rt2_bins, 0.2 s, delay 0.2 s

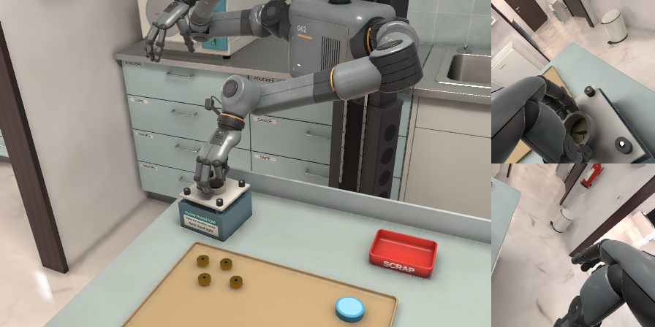R 478 -225 1187, 1 0 -100, 100 0 1, 96, tips 17 -13 122, 29 106 123, 6 107 125, -18 107 121. L 604 128 969, -1 0 -100, -94 -34 1, 46, tips 17 -13 124, 26 -75 125, 6 -75 125, -13 -42 57. Base. Camera 1141 962 1570, -53 -70 -49, -78 62 -3

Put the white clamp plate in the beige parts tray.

0 128 128 128 128 128 128 0 128 128 128 128 128 128 128 128 128 128 128 128 129 128 132 128 128 128 174 128 128 128 128 128 128 128 128 128 128 128 128 128 128 128
